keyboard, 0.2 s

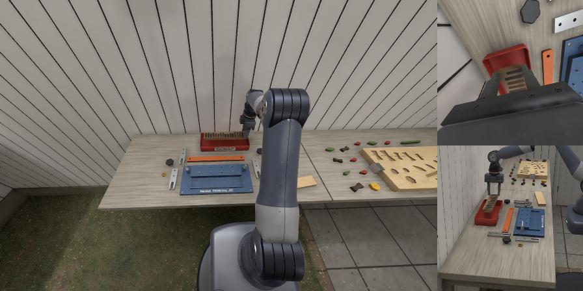R 150 575 607, -7 100 0, 4 0 -100, 49. Base. Camera 673, 0 75 66, 100 0 0

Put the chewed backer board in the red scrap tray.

> d1 f8 w5 x10
